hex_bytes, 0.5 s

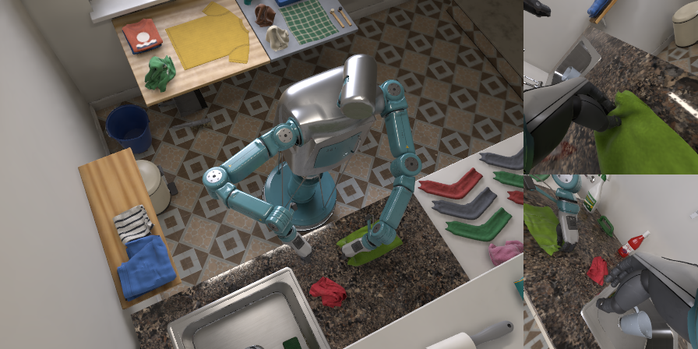R 179 1436 323, 1 100 0, 73 0 -68, 36, tips 15 21 125, 21 72 125, 4 73 125. L 401 1613 359, 5 100 2, 90 -5 43, 0, tips 14 -36 125, 20 -52 125, 3 -50 127. Base. Camera 2539, 3 92 40, 100 -3 0

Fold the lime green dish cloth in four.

800800800800800800A0A80080080080080080080080080080082B78F83F80D7FFFFF8317017137E78BC76D80C8697B0800800800
